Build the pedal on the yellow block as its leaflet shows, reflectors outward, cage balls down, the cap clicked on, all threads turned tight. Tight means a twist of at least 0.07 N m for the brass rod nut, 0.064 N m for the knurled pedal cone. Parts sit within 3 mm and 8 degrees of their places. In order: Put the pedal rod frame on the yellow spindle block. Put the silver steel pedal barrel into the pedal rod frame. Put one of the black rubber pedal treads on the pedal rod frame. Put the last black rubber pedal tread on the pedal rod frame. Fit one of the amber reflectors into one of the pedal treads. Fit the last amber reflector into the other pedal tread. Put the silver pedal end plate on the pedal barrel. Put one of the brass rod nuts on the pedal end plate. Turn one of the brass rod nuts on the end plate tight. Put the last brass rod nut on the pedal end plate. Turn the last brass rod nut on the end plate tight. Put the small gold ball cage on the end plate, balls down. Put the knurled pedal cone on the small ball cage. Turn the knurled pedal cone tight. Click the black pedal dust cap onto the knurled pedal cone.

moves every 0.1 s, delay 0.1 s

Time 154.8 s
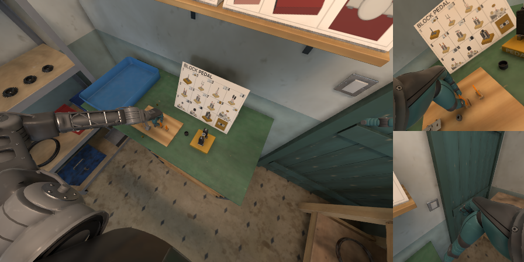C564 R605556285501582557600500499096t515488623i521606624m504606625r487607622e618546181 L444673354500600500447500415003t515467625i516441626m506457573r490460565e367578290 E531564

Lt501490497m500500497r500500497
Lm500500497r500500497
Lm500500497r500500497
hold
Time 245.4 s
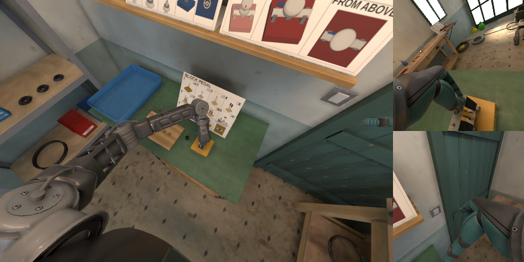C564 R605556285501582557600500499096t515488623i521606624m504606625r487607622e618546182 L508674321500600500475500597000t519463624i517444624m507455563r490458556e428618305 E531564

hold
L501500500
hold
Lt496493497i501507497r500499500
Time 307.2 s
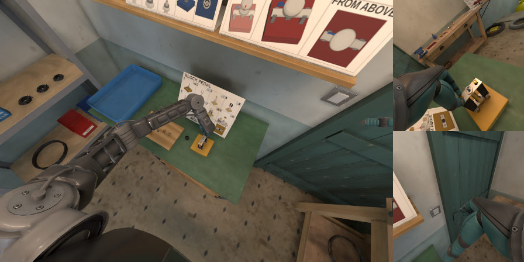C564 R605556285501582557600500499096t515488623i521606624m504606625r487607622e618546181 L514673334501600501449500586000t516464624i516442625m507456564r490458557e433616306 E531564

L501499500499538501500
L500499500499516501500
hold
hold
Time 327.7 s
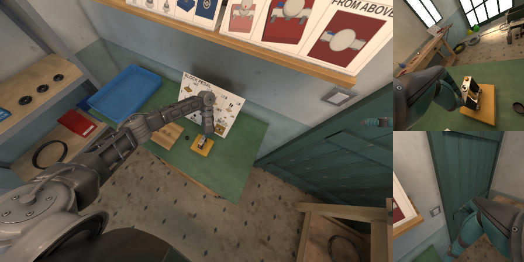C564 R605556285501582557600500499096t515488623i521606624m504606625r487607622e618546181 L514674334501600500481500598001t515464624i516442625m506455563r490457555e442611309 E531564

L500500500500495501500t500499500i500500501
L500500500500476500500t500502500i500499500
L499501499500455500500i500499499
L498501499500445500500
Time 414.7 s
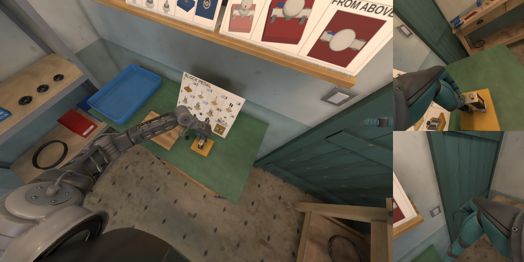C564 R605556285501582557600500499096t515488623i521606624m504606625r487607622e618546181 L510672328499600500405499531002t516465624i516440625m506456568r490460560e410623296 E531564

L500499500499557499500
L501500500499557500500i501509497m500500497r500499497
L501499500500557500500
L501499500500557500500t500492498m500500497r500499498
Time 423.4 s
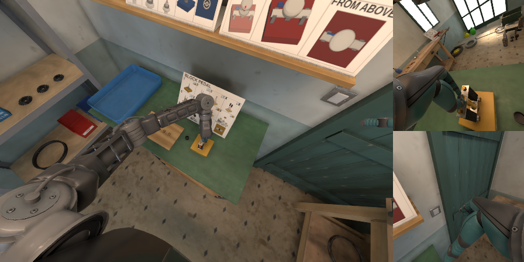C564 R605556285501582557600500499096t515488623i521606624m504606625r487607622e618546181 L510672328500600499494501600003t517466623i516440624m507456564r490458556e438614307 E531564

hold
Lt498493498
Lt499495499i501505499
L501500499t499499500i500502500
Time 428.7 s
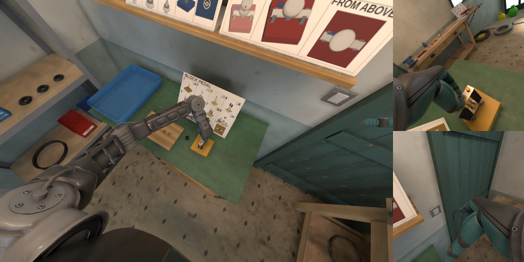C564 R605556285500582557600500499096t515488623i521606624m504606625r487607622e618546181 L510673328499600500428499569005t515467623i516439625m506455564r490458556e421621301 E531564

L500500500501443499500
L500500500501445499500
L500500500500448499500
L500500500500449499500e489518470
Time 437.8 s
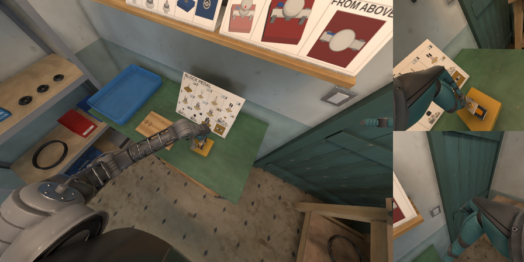C564 R605556285501582557600500499096t515488623i521606624m504606625r487607622e618546181 L510673328500600500413500451004t515467623i516441624m507456573r490459565e407632281 E531564

L500500501500551500500m500500497r500500497
L500500500500553499500m500500497r500500497
L500500501500555500500m500500497r500500497e526486529
L500500501499556500500i501507498m500500497r500500497
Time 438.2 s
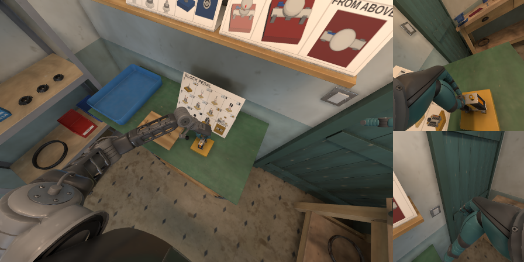C564 R605556285501582557600500499096t515488623i521606624m504606625r487607622e618546181 L510673328500600501403500525003t517466624i516441624m507456569r490459561e412624295 E531564

L501499500499557500500t498492498i501508498m500500497r500499497
L501499500500557500500
L501500500500557501500i502509498m500500497r500499498
L501500500500555501500
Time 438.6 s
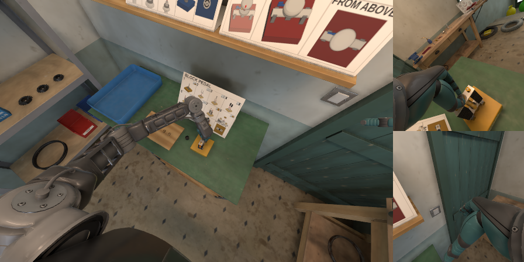C564 R605556285501582557600500499096t515488623i521606624m504606625r487607622e618546182 L510673328501600501446500584003t517466624i516441625m507456566r490459558e426620303 E531564

L501499500499536501500
L501499500m500499498r500499499
L501500500500502501500t498493498i500507498
Lt498495498i500505498
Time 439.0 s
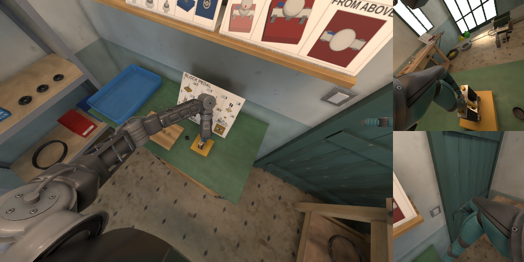C564 R605556285501582557600500499096t515488623i521606624m504606625r487607622e618546182 L510672328501600499496501600003t516466624i517441625m507456563r490458556e439615307 E531564

Lt498498499i500503499m500500501
Lt499499500i500501500m500500501
L501500500500497500500t500501500i501500500
L501500500501479500500t500502500i500498500
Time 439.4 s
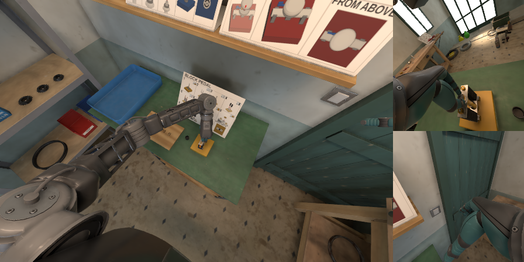C564 R605556285501582557600500499096t515488623i521606624m504606625r487607622e618546181 L511672328500600499494501600005t516467624i516439625m507455563r490457556e439615307 E531564

L500501500501457500500t500502500
L498501500500446500500
L498501500499443499500i500499500r500500501
L499500500500443499500t500501500i500499500m500500502r500502505
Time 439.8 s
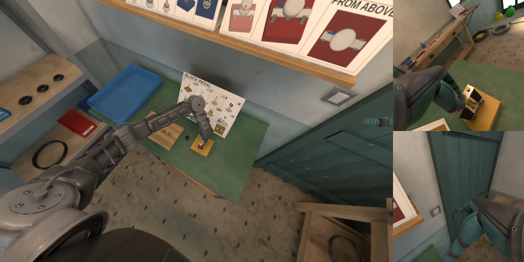C564 R605555285500582557600500499096t515488623i521606624m504606625r487607622e618546181 L511673328500600500429500571007t516469624i516438625m507455563r490457556e422622300 E531564

L499500500500444499500i499498500m500503505r500501505
L500500500500445499500t499502500m500503506r500501505
L500501500500447499500m499500506r500501505
L500500499500448499500m499499505r500501505
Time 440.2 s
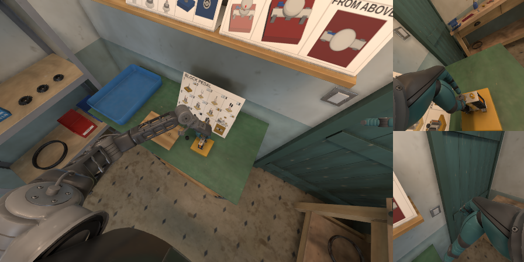C564 R605556285500582557600500499096t515488623i521606624m504606625r487607622e618546181 L511673328499600500400499496009t515470624i515436625m507458569r490459563e407627290 E531564

L500500500500448499500e499523464
L500500500501460499500m500500502
L500500500501480499500m500500502
hold
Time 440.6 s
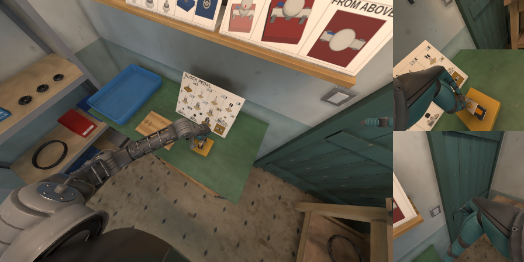C564 R605556285501582557600500499096t515488623i521606624m504606625r487607622e618546182 L511673328501600500416500445010t515471624i515435625m506457573r490460566e407633280 E531564

hold
hold
hold
Lt500496500i500504500
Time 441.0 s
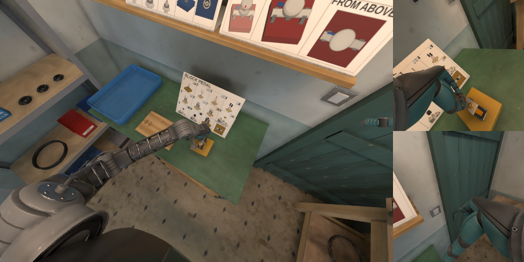C564 R605556285501582557600500499096t515488623i521606624m504606625r487607622e618546181 L510673328501600500417501444010t515471624i515435625m506457574r490460566e408634278 E531564

Lt500497499i500503499
L500500500500501501500t500497500i500504500
L500500500500505501500i500503499
L500500500500523500500t501494499i501506499m500500498r500500498
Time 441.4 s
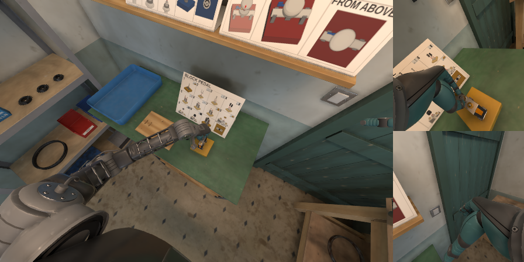C564 R605556285501582557600500499096t515488623i521606624m504606625r487607622e618546181 L510673328500600500416500445005t515468624i515439625m506457574r490460566e408634278 E531564

L500501500500541500500t501490497i501509497m500500497r500500497
L499500501500550500500m500500497e501477534
L500499501500552500500t500491497i502509497m500500497r500500497
L501499501500553500500t499492498m500500497r500500497
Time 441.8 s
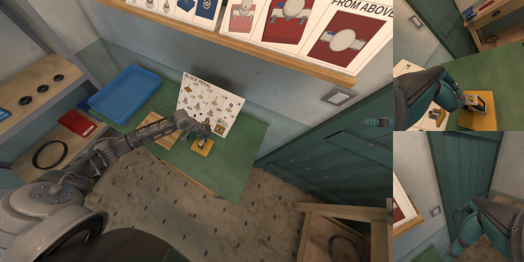C564 R605556285501582557600500499096t515488623i521606624m504606625r487607622e618546181 L510673328500600501401499512002t517466624i516441625m506457571r490460563e408625292 E531564

L501499501499555500500m500500497
L501499501499556500500m500500497r500500497
L501499500500557500500
L501499500500558500500m500500497r500499497
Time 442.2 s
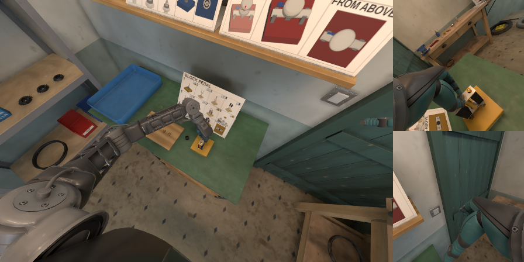C564 R605556285501582557600500499096t515488623i521606624m504606625r487607622e618546181 L511673328501600501442500582002t516466624i517441625m506457567r490459559e424619303 E531564

L501499500499557501500
L501498501499540501500m500500497r500499498
L501498501500517501500
hold
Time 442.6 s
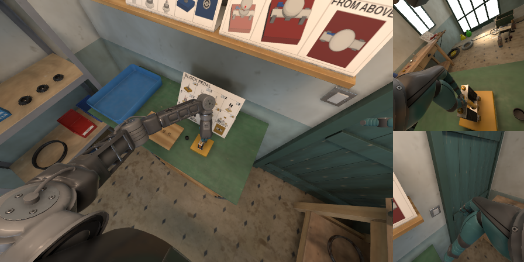C564 R605556285501582557600500499096t515488623i521606624m504606625r487607622e618546182 L511673328500600499496501600002t516466624i517441625m506457564r490458556e439614308 E531564

Lt498492497m500499499r500498499
L501499500t498495498i500506498r500499500
Lt499498499i500503499
L501499500500499500500t501500500i500499500m500501501r500501501
L501499500500483500500t501502500i501498500r500501500
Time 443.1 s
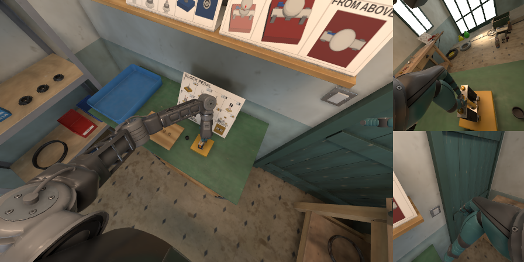C564 R605556285500582557600500499096t515488623i521606624m504606625r487607622e618546181 L511673327500600500496500600004t516467624i516440625m507456563r490457556e439614308 E531564

L500500500500461500500i500498500
L498501500500448500500t500501500i500499500
L498501500500444499500
L500501500500443499500t499501500i499499500m500500502r500501504
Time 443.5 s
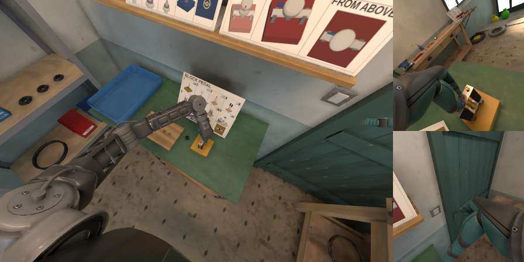C564 R605556285500582557600500499096t515488623i521606624m504606625r487607622e618546181 L511673328500600500432500574006t516469624i516438625m507457564r490458556e422620302 E531564

L500501500500443499500t499502500m500500507r500501505
L500500500500445499500i499498500r500500506e464513472
L500499500500447499500m500500504r500501506e478520465
L500500500500448499500m500500502
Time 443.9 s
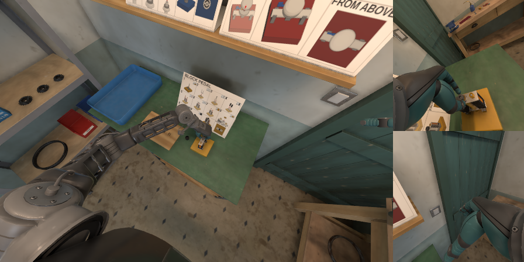C564 R605556285500582557600500499096t515488623i521606624m504606625r487607622e618546181 L511673328499600499400499500009t515470624i515436625m507457570r490459563e408627290 E531564

L500501500501447499500m500500502e499526461
L500500501501456499500m500500502r500500501
L500499500501476500500m500500502
Lm500500502
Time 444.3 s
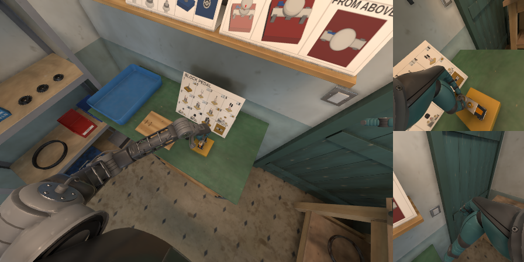C564 R605555285501582557600500499096t515488623i521606624m504606625r487607622e618546182 L510673328501600500417500444009t515470624i515436625m507457572r490460565e408635277 E531564

hold
Lm499499501
hold
Lt500497501i500503501
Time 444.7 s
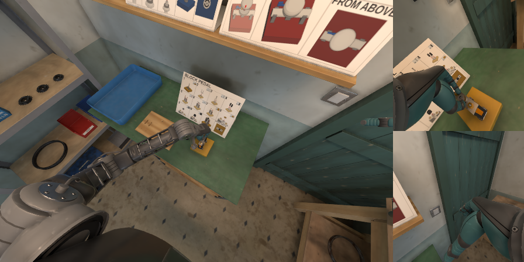C564 R605555285501582557600500499096t515488623i521606624m504606625r487607622e618546181 L510673328500600500418500443009t515471624i515436625m506457574r490460566e409635277 E531564

L500501499
L500501499500501500500t500499500i500502500
Lt500494498i501506498
L500500500500503500500t500498500i500501500
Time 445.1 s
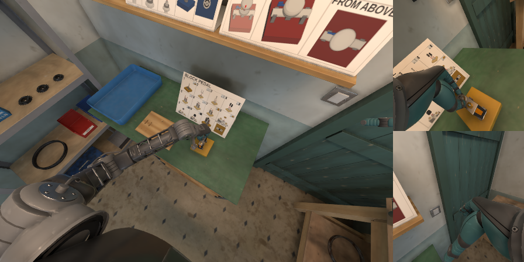C564 R605556285501582557600500499096t515488623i521606624m504606625r487607622e618546181 L510673328500600500417500444005t516468624i516439625m506456574r490460566e408635277 E531564

L500500499500521500500t499500500
L500500499500541500500t500497499i500504499
L499499502500549500500t500490497i501510497m500500497r500500497e499476536
L500499502500551500500t500492498i501508497
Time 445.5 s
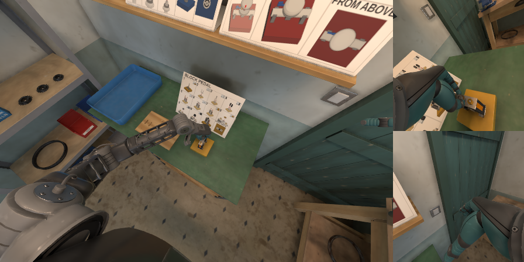C564 R605556285501582557600500499096t515488623i521606624m504606625r487607622e618546181 L510673328499600501400500491003t516466624i516440625m506456573r490460565e406628288 E531564

L501500501499553500500t500494499i501507498m500500497r500500497
L500499501499555500500m500500497r500500497
L501499501500557500500t499495499i501505499
L501499500500557500500t499496499i501505499m500500497r500499498
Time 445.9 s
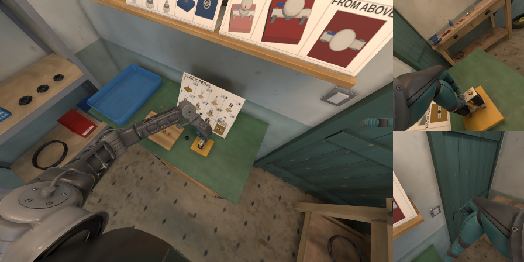C564 R605556285501582557600500499096t515488623i521606624m504606625r487607622e618546181 L510673328500600501425499566003t516466624i516441625m506456569r490460561e419621300 E531564

L501499500499557500500t498497499i500504499
L501499500499557501500t498498499i500503499m500500499r500499500
L501498500500543501500i500502499m500500501r500500501
L501498500500520501500t498499499m500500502r500500502
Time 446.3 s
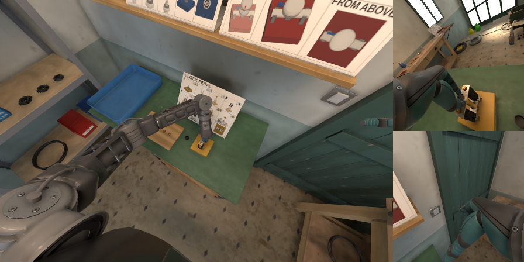C564 R605556285501582557600500499096t515488623i521606624m504606625r487607622e618546181 L511673327501600500492500600004t515467624i516440626m506456568r490459560e438615307 E531564

Lt499499500i500501500m500501503r500501503
Lt500498500i500502500
L500500500500500500500t501495499i501505499r500500501
Lm500500499r500499499
Lt500497499i500503499r500500499
Lt500499500i500501500m500500499
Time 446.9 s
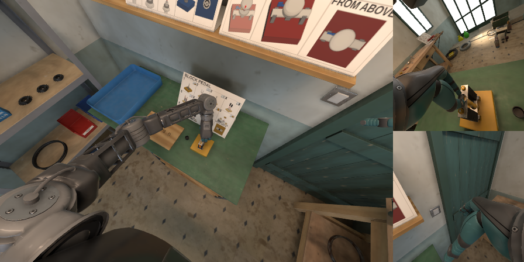C564 R605556285501582557600500499096t515488623i521606624m504606625r487607622e618546181 L511673327500600500496500600003t515467624i516440626m506457570r490459562e439614307 E531564

L500500500500494500500t500502500i500498500m500500501r500501501
L500501500500474500500t500504500i500496500
L500501500500454500500t500504500i499496500
L498501500500445500500t500502500i499496500m500500501r500500501
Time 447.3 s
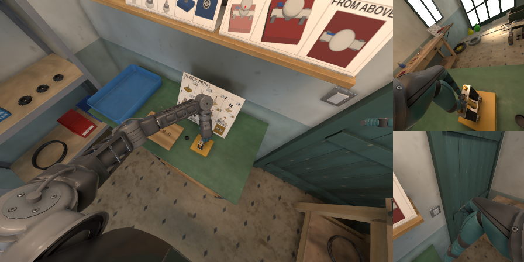C564 R605556285500582557600500499096t515488623i521606624m504606625r487607622e618546181 L511673327500600500461500592009t515470624i516437626m506457571r490460563e431618305 E531564

L499500500500443499500m500500502r500500502
L500500500500443499500i500499500m500500502
L499500500500444499500m500500502r500500502
L500500500500446499500
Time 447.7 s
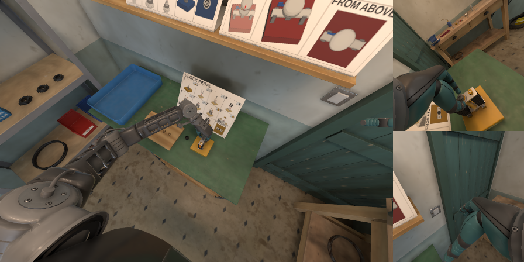C564 R605556285500582557600500499096t515488623i521606624m504606625r487607622e618546181 L510673328499600500405499531010t515471624i515435626m506457573r490460565e411624295 E531564

L500500499500448499500e478515471
L501500499500448499500
L501500499500449499500
L500499501501463499500
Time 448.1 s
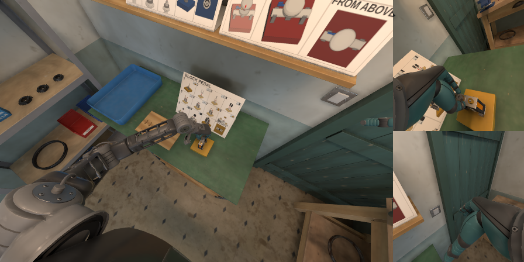C564 R605556285500582557600500499096t515488623i521606624m504606625r487607622e618546181 L510673328500600499410499456010t515471624i515435626m506457574r490460566e406631282 E531564

L500499501501484499500
hold
hold
hold
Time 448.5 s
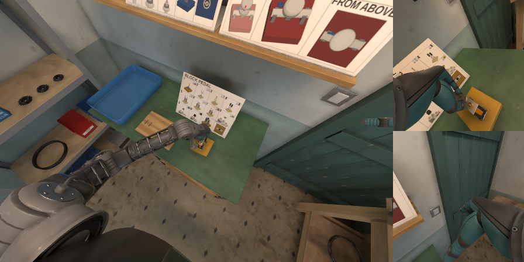C564 R605556285500582557600500499096t515488623i521606624m504606625r487607622e618546181 L510673328501600500417500444010t515471624i515435626m506457574r490460566e407633279 E531564

hold
L500500499
hold
hold
hold
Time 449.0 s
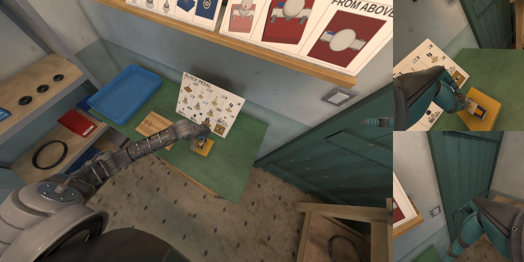C564 R605556285501582557600500499096t515488623i521606624m504606625r487607622e618546181 L510673328500600500417500444010t515471624i515435626m506457574r490460566e407634279 E531564

Lt500499500i500502500
Lt501495499i501507498m500500499r500500499
L500500500501500501500t500496500i500504500m500500501r500500501
L500500501501504501500t500497499i500504499m500499500r500499500
L500500500500522500500t501495498i501506498m500500498r500499498
L500500500500541500500t501491497i502510496m500500497r500500497e493479529
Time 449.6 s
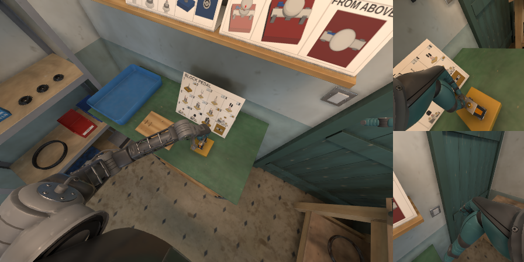C564 R605556285501582557600500499096t515488623i521606624m504606625r487607622e618546182 L510673328500600500414500450004t515467624i516440625m506456574r490459566e406631282 E531564

L499500501500550501500i501508497m500500497r500500497
L500499501499552500500m500500497r500500497e512481531
L500499501499553500500m500500497r500500497
L500499501500555500500m500500497r500500497
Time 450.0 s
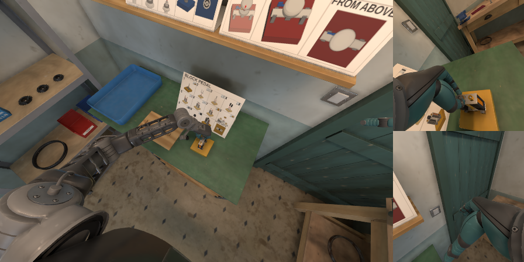C564 R605556285501582557600500499096t515488623i521606624m504606625r487607622e618546181 L510673327499600500402499521003t516466623i516441624m506456570r490459562e410623295 E531564

L500499501500557500500t499492498i501508498m500500497r500500497
L501499501499557500500
L501498501499557501500m500500497r500499497
L501498501500557501500
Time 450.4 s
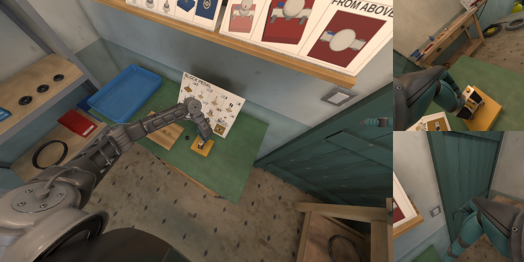C564 R605556285501582557600500499096t515488623i521606624m504606625r487607622e618546181 L510673327500600501451500587003t516466623i516441625m507456567r490459558e429617305 E531564

L502498501500541501500t499491497i502509497m500500497
L502498500499517501500m500499498r500499499
L501499500500504500500
L501499500500501500500t497492498i501509497m500499499
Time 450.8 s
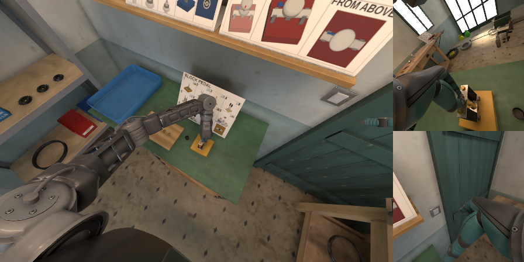C564 R605556285501582557600500499096t515488623i521606624m504606625r487607622e618546181 L510673327500600500495500600003t517466624i516441625m507455564r490458556e439614308 E531564

Lt497493498i501508497r500499500
L501499500t497494498i501507498
Lt499497499i501503499
L501499500500499500500t500500499i500499500r500501500
L501500500500483500500t500502500i500497500
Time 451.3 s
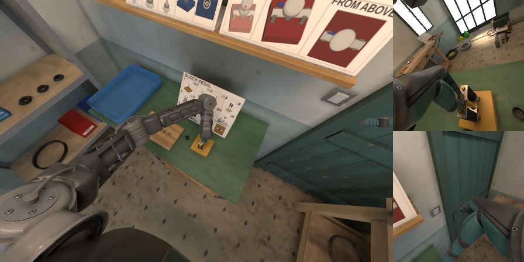C564 R605556285500582557600500499096t515488623i521606624m504606625r487607622e618546181 L511673327500600500496500600004t517467624i517440625m507455563r490457556e439614307 E531564

L500500500500460500500
L498501500500447500500i500499500
L498501500500444499500
L500501500501443499500i499499500m500501502r500500501
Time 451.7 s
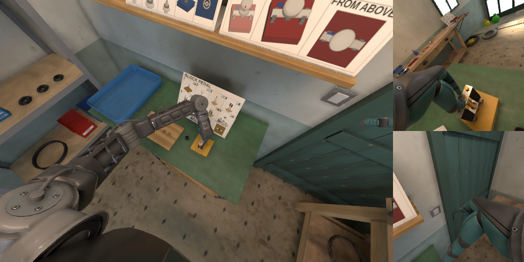C564 R605556285500582557600500499096t515488623i521606624m504606625r487607622e618546181 L511673327499600500449500586007t517469624i516438625m507455563r490458556e427619304 E531564

L499501500500443499500
L500500500500445499500t499500500m500502503r500501504e464512473
L500500500500447499500t499501500i500499500m500501505r500501505e478520466
L500500500501448499500i500499500m500500504r500501505e489524462
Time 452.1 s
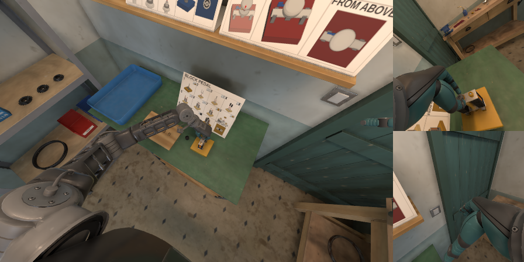C564 R605556285500582557600500499096t515488623i521606624m504606625r487607622e618546181 L510673328499600500400499509007t516469624i516437625m507457566r490458559e407627290 E531564

L500500499501449499500m500500503r500501505
L500499501501456499500t499501500m500500502r500501504
L500499501501475500500i499500500m500500502
Lm500500502r500500502
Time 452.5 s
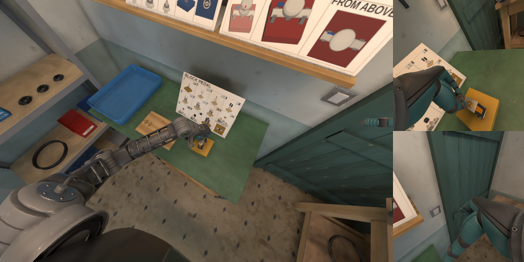C564 R605556285500582557600500499096t515488623i521606624m504606625r487607622e618546181 L510673328500600500416500445009t516470624i516436625m507457570r490460565e408635277 E531564

Lm499500502
Lm499500502
Lt500501500m500500503
L500501501500501500500t500496500i501505499m500500502r500500499
